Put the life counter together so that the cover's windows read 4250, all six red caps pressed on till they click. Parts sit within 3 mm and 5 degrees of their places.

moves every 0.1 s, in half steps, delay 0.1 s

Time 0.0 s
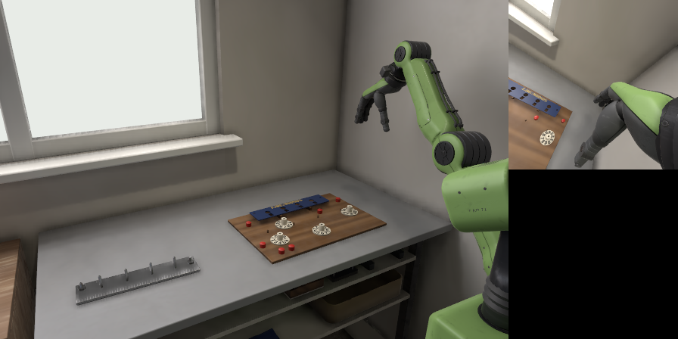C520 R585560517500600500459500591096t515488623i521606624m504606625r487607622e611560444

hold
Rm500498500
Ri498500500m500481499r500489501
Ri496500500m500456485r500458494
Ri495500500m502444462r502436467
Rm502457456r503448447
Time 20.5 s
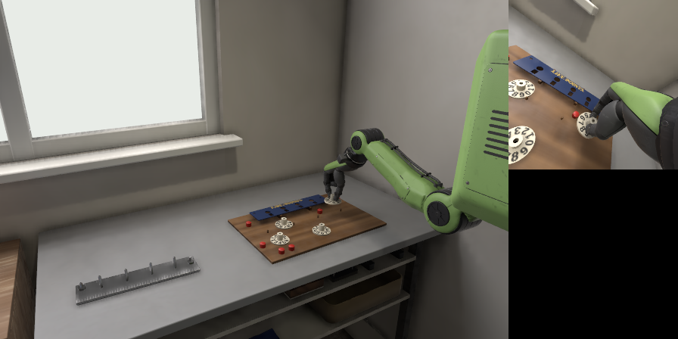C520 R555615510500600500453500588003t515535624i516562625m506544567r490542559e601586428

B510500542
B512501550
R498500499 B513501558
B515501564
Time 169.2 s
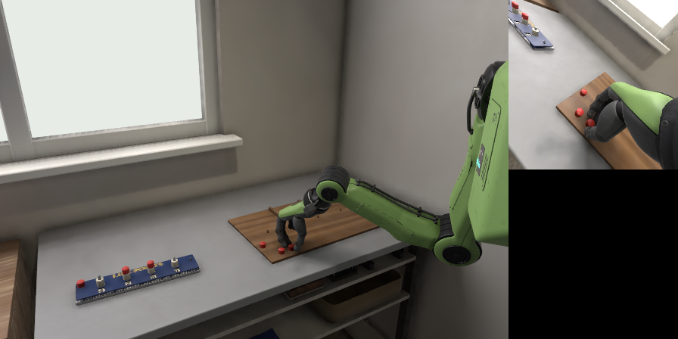C520 R522627461500600500430500572017t515530624i524563625m506562626r490540566e607603426

Rt500504500i500494500m500494500
Rt500504500i500494500m500494499
Rt500499500i500494500m500499499
Rt501510497i499496498m500495497r500500499
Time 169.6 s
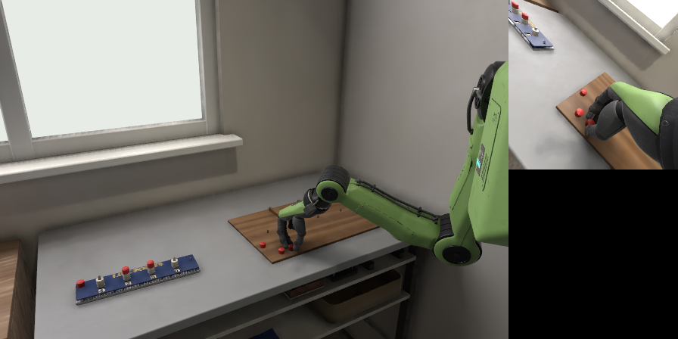C520 R522627461500600500430500572010t515532625i524558626m506557626r490540566e607603426

Rt502520492i498493496m499491495r500500497
R500496500t502522492
R500472500500502500500t502519494i498492497r500500497
R494444498500504500500t501517494r500500497
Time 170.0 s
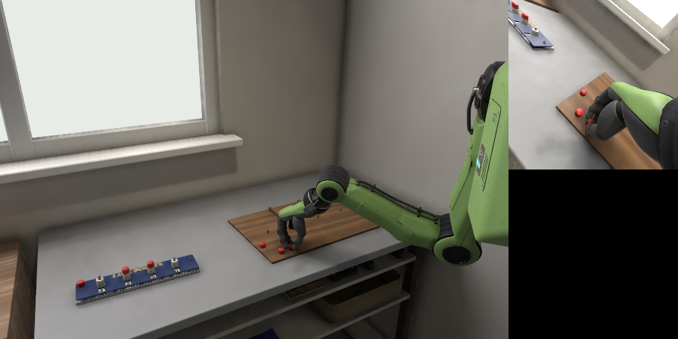C520 R522626461500600500430500572006t515535624i524557625m506556625r490540563e606603426

R475434494500498500500i498490496
R448442489500488500500r500500497
R423464482500478500500
R406488480500472500500r500501497
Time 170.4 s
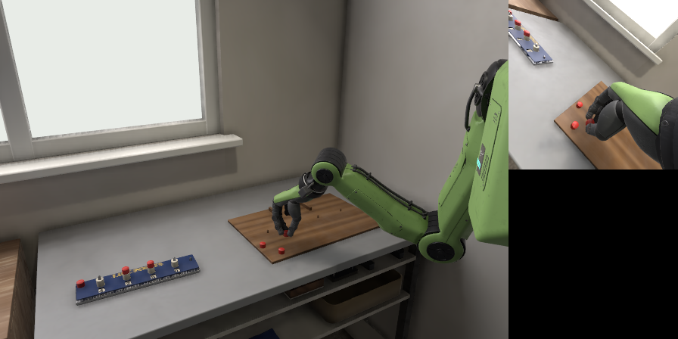C520 R515614460500600500427499569006t515535624i525557625m506556625r490540560e592602426

R399500477500470500500
R397502476500470500500t502518494m500491496r500501498
R399502477500472500500t502520492i497489496m500489495r500501498
R399502477500474500500t503522491i496488495
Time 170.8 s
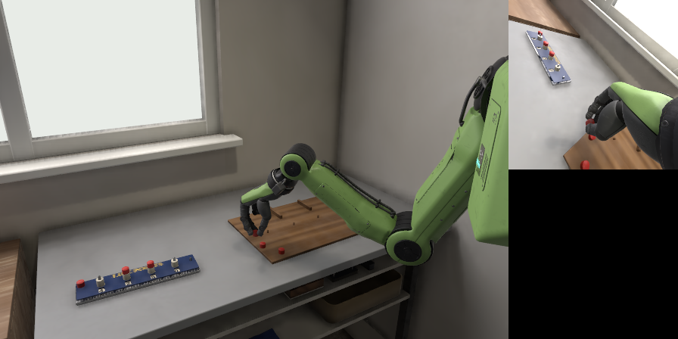C520 R494614455501600500414501551006t515535624i525557625m506556625r490541557e574598421

R399502477499476502500t503524490i496487495m500488494r500501499
R400502475501478503500r500501499
R402504476501480503500m499488494
R407502478499484502500
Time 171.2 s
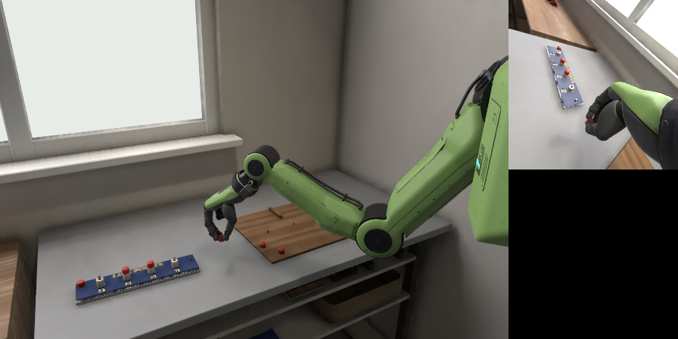C520 R473614450501600500407501536006t516535624i524558625m507556625r490543556e557590418

R429502483499488502500
R451502488499492502500
R475502494
hold
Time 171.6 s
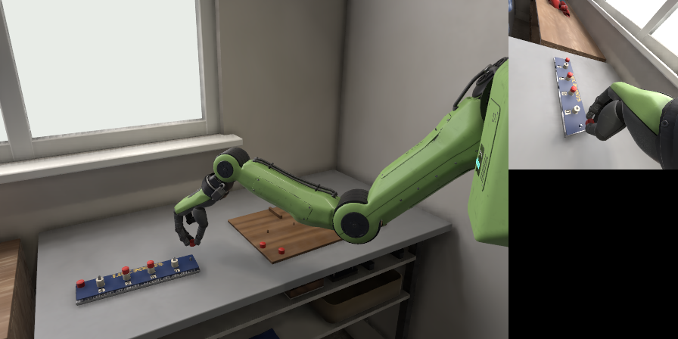C520 R460614447501600500404501528006t516535624i524558626m506556625r490543556e550584418

hold
Rt501523491
hold
hold
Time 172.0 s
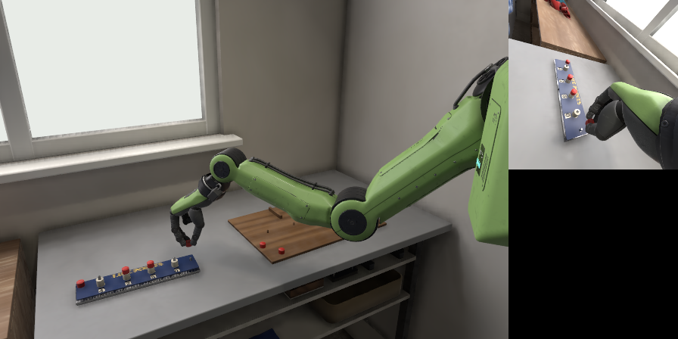C520 R459614447500600500404500528006t515535624i524557626m506556625r490543555e549583418

hold
R501506503502500501500
R501514503
R501522503
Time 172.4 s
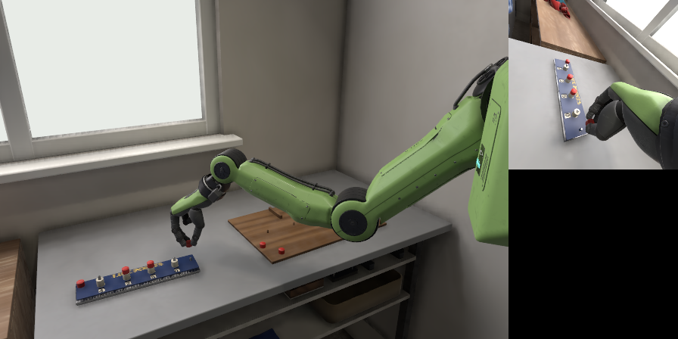C520 R459616447500600500404500528006t515535624i524557625m506556625r490543555e550584418

R500526500
R500530500
R500528500
R500526500
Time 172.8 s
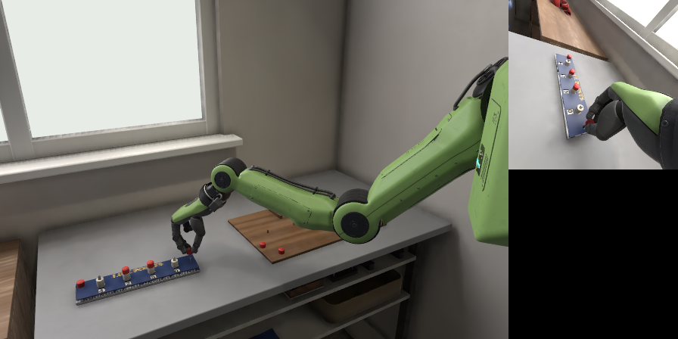C520 R459621447500600500404500528006t515535624i524557625m506556625r490543555e550585418

R500522500
R501514498
hold
R499504502
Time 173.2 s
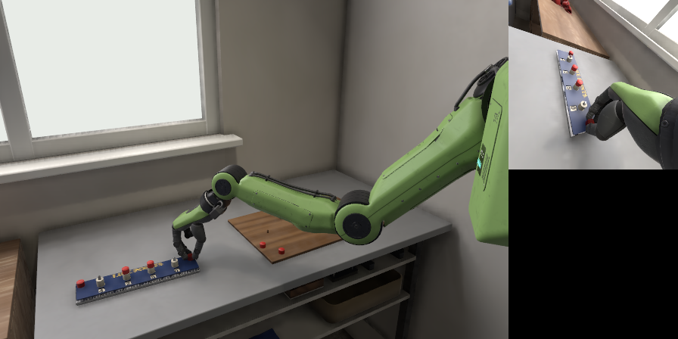C520 R459625447500600500404500528006t515535624i524557625m506556625r490543555e551585418

hold
hold
R500506500
R500512500
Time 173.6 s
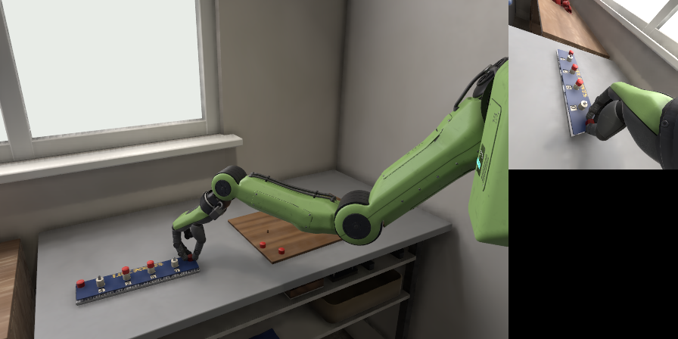C520 R459625447500600501404500528006t515535624i523557625m506555625r490543555e551585418

R500516500
R500520500m499490495
hold
hold
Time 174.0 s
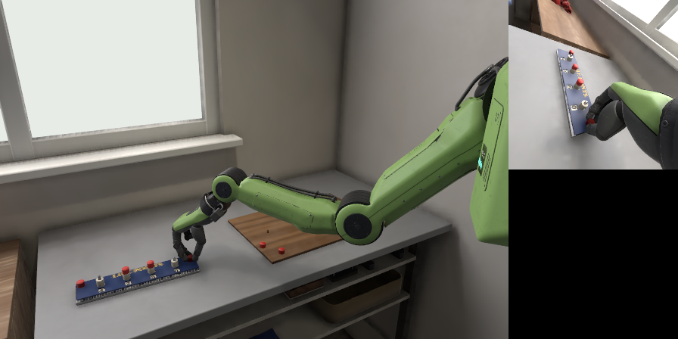C520 R459626447499600501404499528006t515535624i523557625m505555625r490543555e551585418

R501512503
R501506503
hold
hold
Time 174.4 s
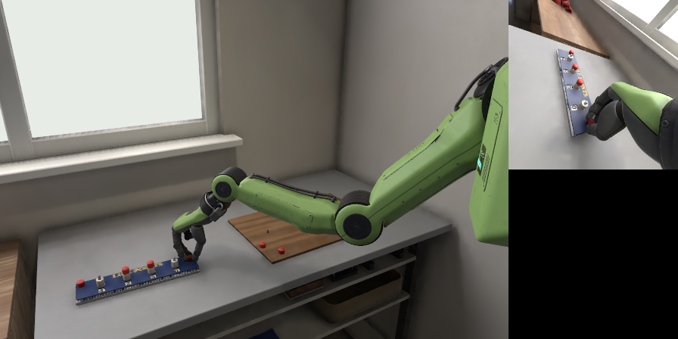C520 R459625447499600501404499528006t515535624i523557625m505555625r490543555e551585418

R501504503t501518493i498490496m500493497
Rt500506498i499496499m500497499
R499502502t500499500i500501500m500501500
R501496503t500498500i500502500m500502500
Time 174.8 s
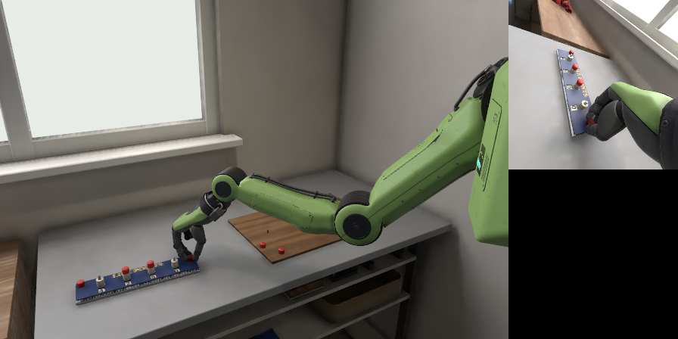C520 R459625447499600501404499528008t515533624i523557626m505555625r490543555e551585418

R501482503t500497500i500504500m500503500
R500468500t500497500i500504500m500504500
R490458493500498500500t500493500i500509499m500510500r500498504
R479464487500496500500t500495500i500507500m501509500r500499505
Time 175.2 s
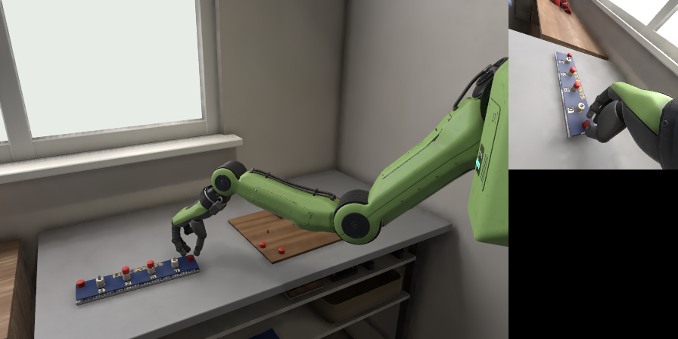C520 R458620447500600500404500528017t515529624i524563625m505561625r490543556e550584418

R467480481500492500500m501507500r500500507
R462498477500492500500r500499506
R467518480500492500500r500499505
R479532487
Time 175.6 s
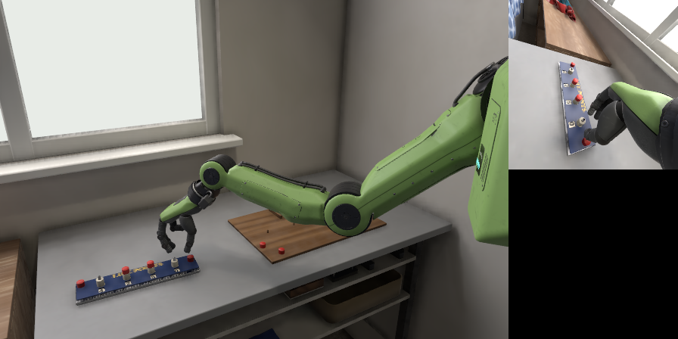C520 R451619443500600500403500522027t514526624i524568625m506568625r490541564e544579417

R490536493r500499502
R496532498
R500520500
hold
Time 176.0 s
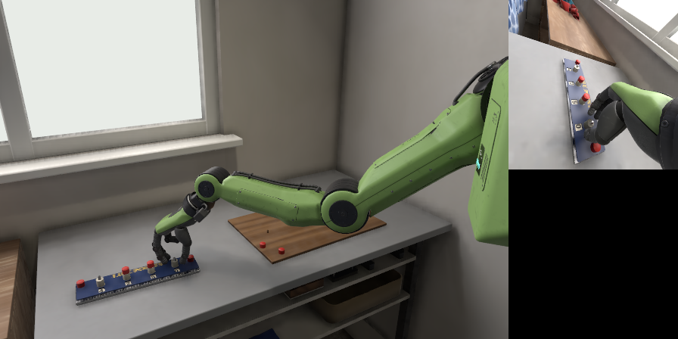C520 R450625442500600500402500522027t514526624i524568626m506568625r490540566e544578417

hold
hold
Rt501505500i500495500m500495500
hold
Ri500494500m500495500
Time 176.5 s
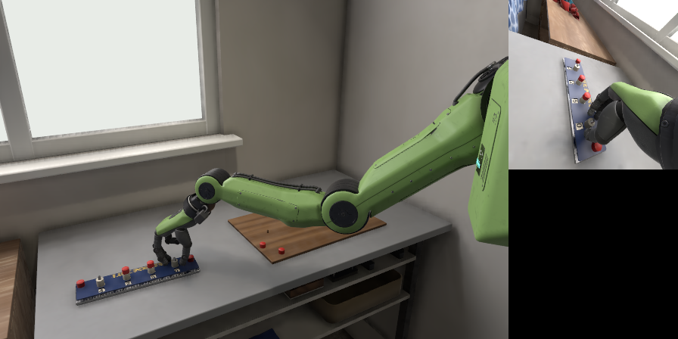C520 R450625442500600500402499522020t515529624i524564626m506564625r490540566e544579417

Rt500504500i500494500m500495500
Ri500494500m500495500
Rt500503500i500494500m500495500
Rt500504500i500494500m500495500
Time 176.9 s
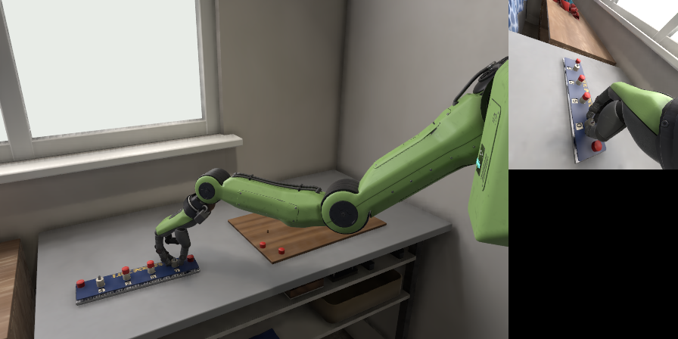C520 R450625442500600500402499522011t515532624i524558626m506559625r490540566e544579417

Rt500499500i500499499m500495500
Rm500495500
Rt500502500i499497499m500500499
Rt500508498i499494499m500499499r500500499
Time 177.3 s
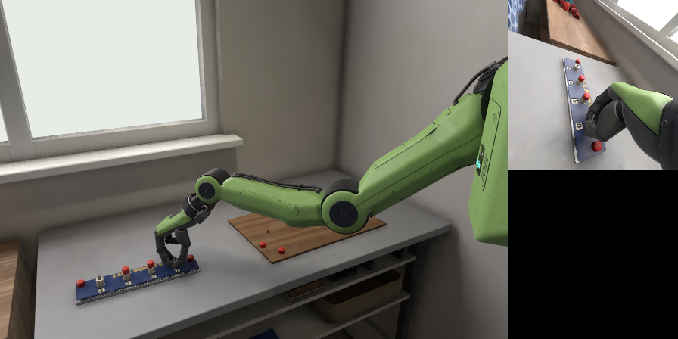C520 R450625442499600500402499522010t515531625i524558625m506555626r490540566e544578417

R501500498m500500499r500500497
hold
Rt501505499m500498499r500500497
Rr500501498
Rr500501498
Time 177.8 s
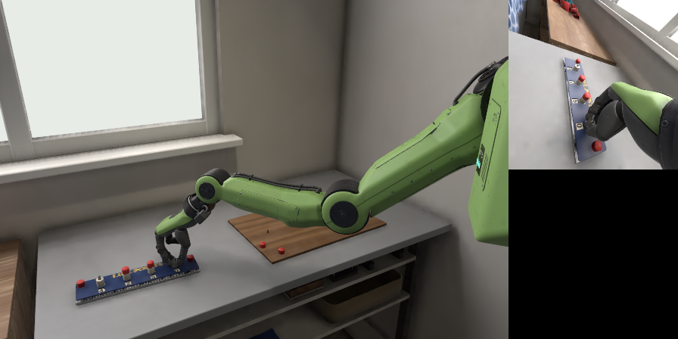C520 R450625442499600500402499522008t515533625i524556626m506555625r490541562e544579417

hold
hold
R500500500505492498500
R499500497510486498500
R499500497510486498500
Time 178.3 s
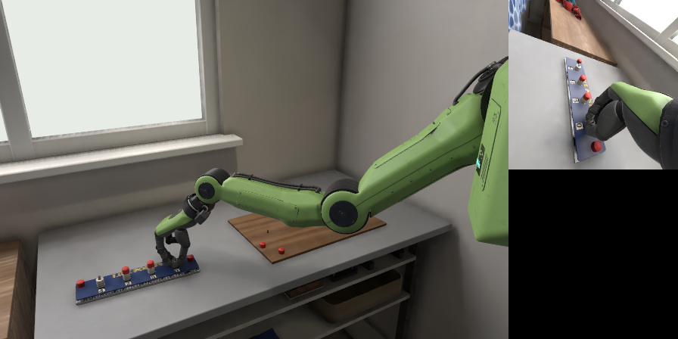C520 R450625442500600504401500517008t515533625i524556626m506555625r490541561e543578417

R501500498507488499500
hold
hold
R500500500500500500500
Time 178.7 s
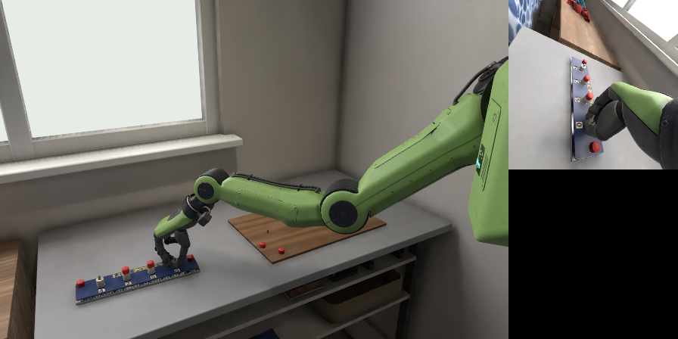C520 R450625442501600507401500512008t515533625i524556626m506555625r490541561e543578416

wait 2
R500500500503496499500
R501500498504492500500
R501500498506492501500
R501502498504494500500
R500500500503496499500
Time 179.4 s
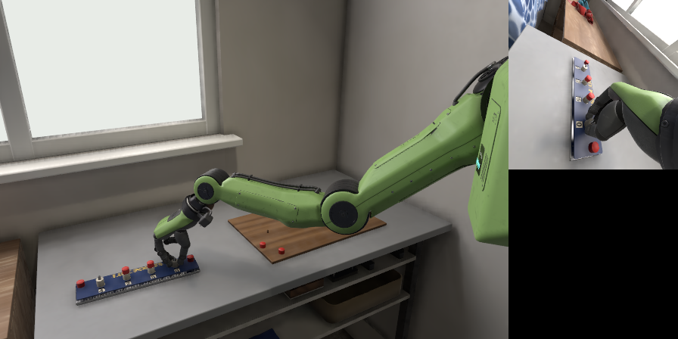C520 R450625442500599510400500507008t515533625i524556626m506555625r490541561e543578416

R500500500
hold
hold
hold
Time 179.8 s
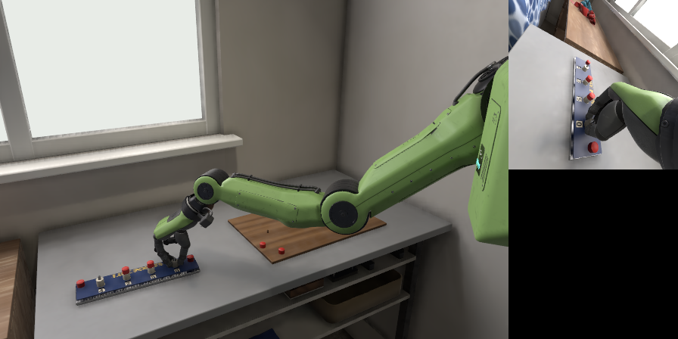C520 R450625442501599511400500506008t515533625i524556626m506555625r490541561e543578416

Rt500503500i500498500m500499500
Rt500499500i500499500m500499500
Rt500498500i500502500m500502500
Rt500497500i500503500m500503500
Rt500496500i500504500m500505500
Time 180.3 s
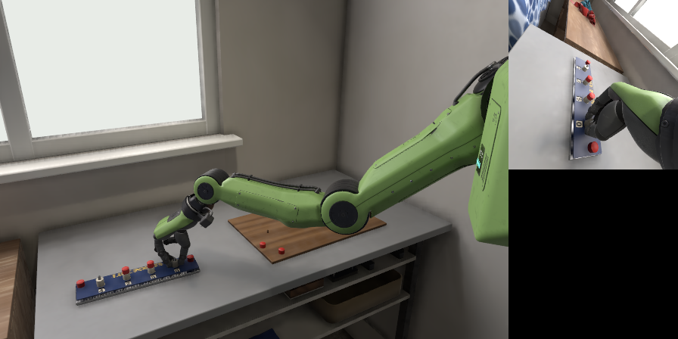C520 R450625442501599511400500506010t515531625i524557626m506556625r490541561e543578416

Rt500493500i501512500m500509500r500500501
Rt500495500i501514500m500509500r500499503
Rt500498500i500512499m500507500r500499504
Ri498507498
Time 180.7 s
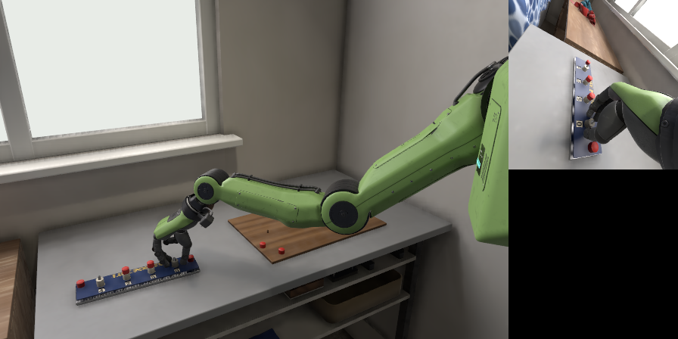C520 R450625442501599511400500506025t515525625i525566626m506564625r490541562e543578416

Ri498502499r500500502
R500484500i499497500
R500454500i500496501
R520440504497504501500i500496501
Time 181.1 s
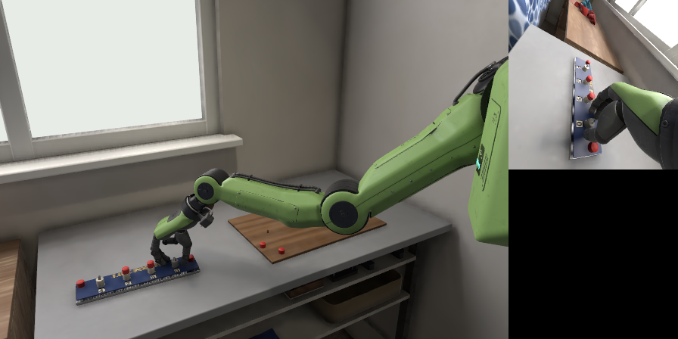C520 R450623442501599511400500506029t515526625i523571625m506568625r490540566e543578416

R553448514497512501500
R583472520496518500500
R598490524496520500500
R605502525496524500500
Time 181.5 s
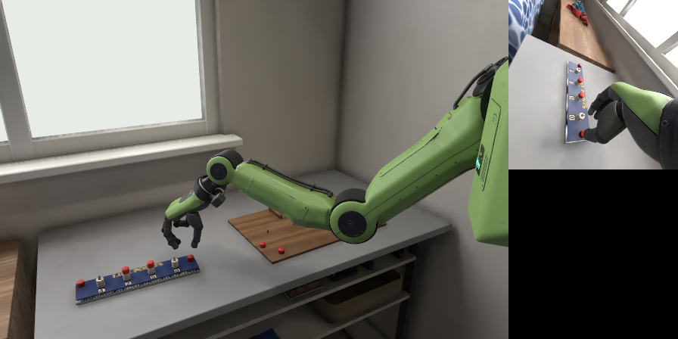C520 R462614445500600509401499515027t515526625i523568626m506568625r490540566e554588416

R604506527496526500500
R604506527494528498500
R606506527494530498500
R606506527496532500500
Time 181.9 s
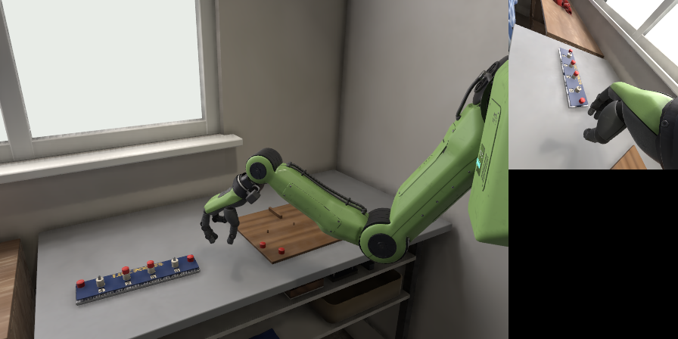C520 R484614450501600505406499533027t515526625i523568626m506568625r490540566e570598417

R606506527496534500500
R604506527496534500500
R598506524497534501500
R585504521497530501500
